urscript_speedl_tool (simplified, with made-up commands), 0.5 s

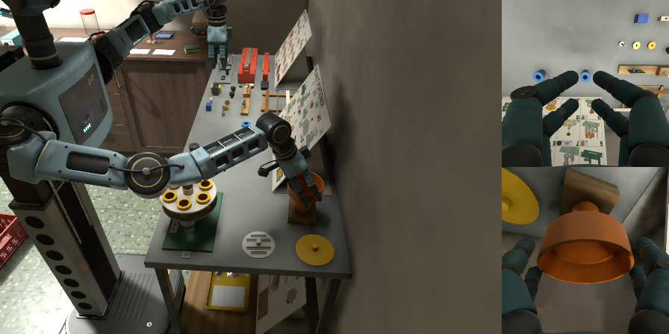R 152 645 698, 44 89 8, -20 0 98, 108, tips 19 -62 131, 19 62 131, -19 62 131, -19 -62 131. L -110 486 1158, 0 100 -1, 7 1 100, 15, tips 19 16 131, 19 -15 131, -19 -15 131, -19 15 131. Base. Camera 1631, 0 64 77, 100 0 0

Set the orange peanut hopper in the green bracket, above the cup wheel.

right: speedl(in_tool([0.000, 0.000, 0.000, 0.00, 0.00, 0.00]), a=5)
right: rq_move(82)
right: set_thumb([0.000, 0.023, 0.001])
right: set_index([0.000, -0.029, 0.003])
right: set_middle([0.000, -0.028, 0.003])
right: set_ring([0.000, 0.027, 0.003])
left: speedl(in_tool([0.000, 0.000, 0.000, 0.00, 0.00, 0.00]), a=5)
left: rq_move(222)
left: set_thumb([0.000, 0.000, 0.000])
left: set_index([0.000, 0.000, 0.000])
left: set_middle([0.000, 0.000, 0.000])
left: set_ring([0.000, 0.000, 0.000])
set_base([0.000, 0.000, 0.000])
